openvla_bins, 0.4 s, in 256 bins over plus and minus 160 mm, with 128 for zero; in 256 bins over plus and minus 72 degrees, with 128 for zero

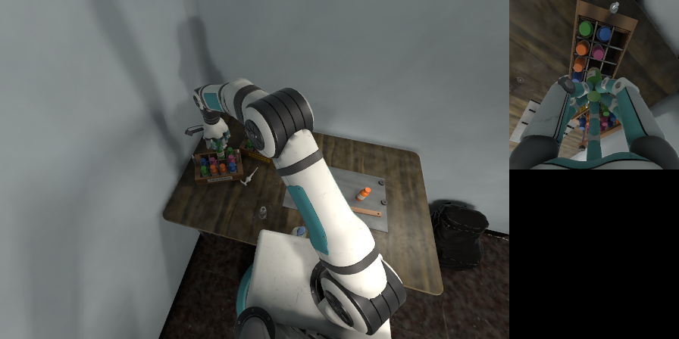R -159 -110 898, 0 52 86, 51 -74 45, 18, tips 0 -17 146, 16 -5 146, 10 14 146, -10 14 146, -16 -5 146. Base. Camera 923, 0 -52 -86

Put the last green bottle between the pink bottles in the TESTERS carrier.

127 141 151 128 128 127 5 128 128 128 128 128 128 128 128 128 128 128 128 128 128 128 128 128 128
